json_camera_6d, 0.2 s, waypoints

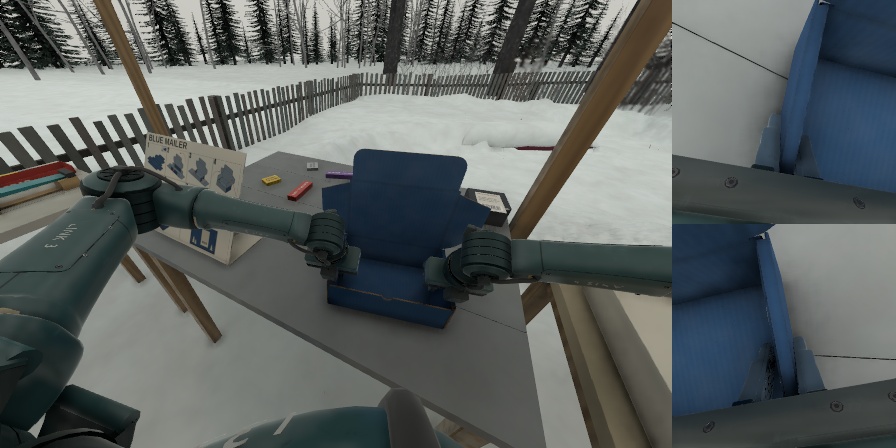R 237 146 514, 8 47 88, 97 15 -17, 21. L 3 118 563, 10 49 87, 97 15 -19, 9. Base. Head 14 37. Camera 462, 0 -80 -60
{"right": {"position": [0.237, 0.146, 0.514], "rotation": [0.211, -0.867, 0.451, 0.974, 0.150, -0.168], "gripper": 0.021}, "left": {"position": [0.003, 0.118, 0.563], "rotation": [0.221, -0.861, 0.458, 0.970, 0.147, -0.191], "gripper": 0.009}, "base": [0.000, 0.000, 0.000], "head": [0.251, 0.653]}

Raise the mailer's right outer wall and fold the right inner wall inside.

{"right": {"position": [0.240, 0.161, 0.524], "rotation": [0.200, -0.854, 0.480, 0.976, 0.131, -0.174], "gripper": 0.013}, "left": {"position": [0.003, 0.126, 0.569], "rotation": [0.222, -0.853, 0.472, 0.970, 0.142, -0.199], "gripper": 0.004}, "base": [0.000, 0.000, 0.000], "head": [0.251, 0.653]}
